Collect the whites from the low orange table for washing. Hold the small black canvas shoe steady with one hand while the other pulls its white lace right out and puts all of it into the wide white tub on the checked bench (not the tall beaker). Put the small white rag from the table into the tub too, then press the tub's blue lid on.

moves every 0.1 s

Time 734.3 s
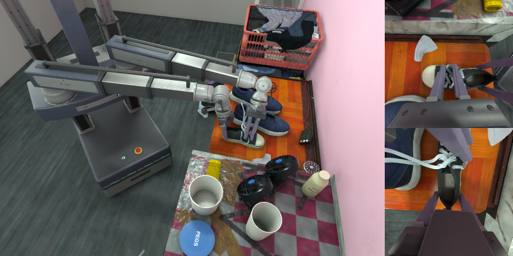C553 R540722413520598495475500403051e503661421 L562715401483586451402490516017e549661441

hold
hold
L499499500500500500483
hold
hold
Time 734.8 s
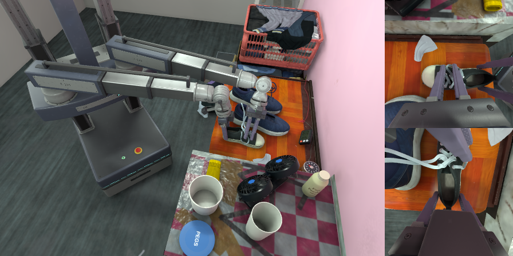C553 R540722413520598495475500403051e503661421 L562715401483586451402490516017e549661440

hold
hold
hold
hold
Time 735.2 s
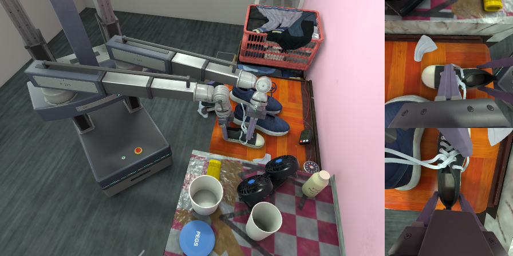C553 R540722413520598495475500403051e503661421 L562715401483586451402490516000e549661440

hold
hold
hold
L499496498497505498500
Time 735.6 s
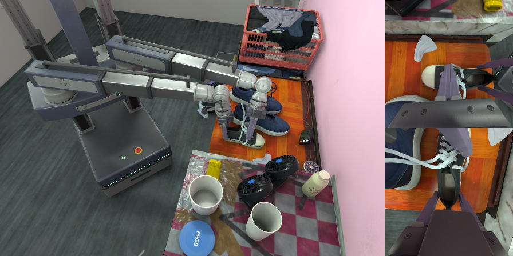C553 R540722413520598495475500403051e503661421 L562715401483586451402490516000e549661440

L498494496494511496500
L498490494490520494500
L497487493486527491500
L497486493484533487500
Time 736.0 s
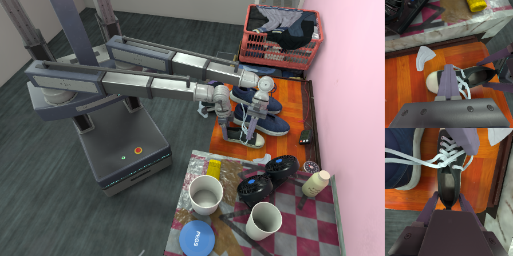C553 R540722413520598495475500403051e503661421 L561712399477581446408501540000e552661441

L495487494483536482500
L494489494482539477500
L493491496481540474500
L493492496481540472500
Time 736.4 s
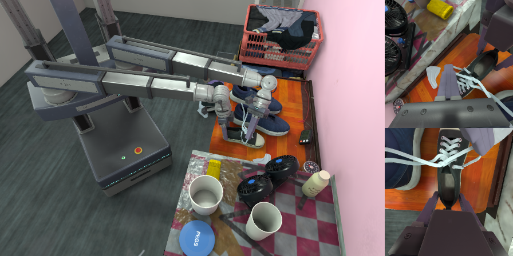C553 R540722413520598495475500403051e503661421 L559708396470575441445537575000e554661442

L493492497480540471500
L493492497480540470500
L493492497479540470500
L494493496479539470500
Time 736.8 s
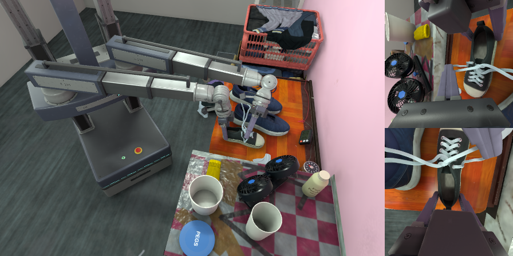C553 R540722413520598495475500403051e503661421 L557706395466571438509568573000e554661443

L496494496479538469500
L499495496479537468500
L501497496480537467500
L502498495480537466500
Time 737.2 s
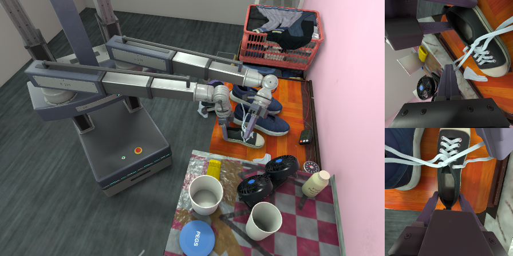C553 R540722413520598495475500403051e503661421 L556704394463568437567567533000e555661442

L503498495480536466500
L503498495480536466500
L503498496480536466500
L503497495480536466500
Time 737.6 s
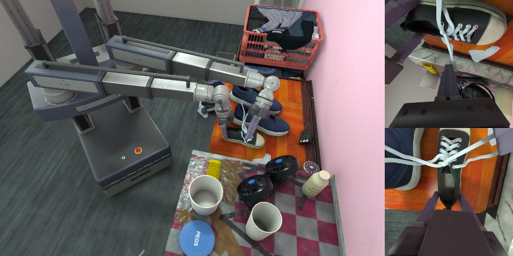C553 R540722413520598495475500403051e503661421 L558704392463568436593530478000e557661440

L503497495479536465500
L503496493479536466500
L503494491478536466500
L503493489478535467500
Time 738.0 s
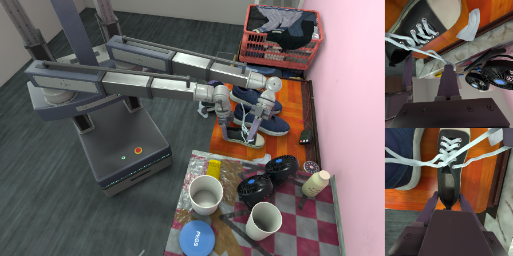C553 R540722413520598495475500403051e503661421 L559703389463566435572477435000e559661439

L503493490478533468500
L502494492482526474500
L501495494487519481500
L500496496493510490500
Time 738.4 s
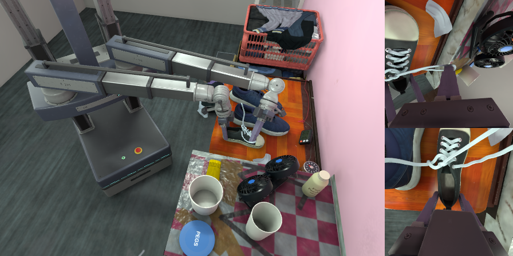C553 R540722413520598495475500403051e503661421 L560701386462563433530440426000e561661437

hold
hold
L499498500500500500500
hold
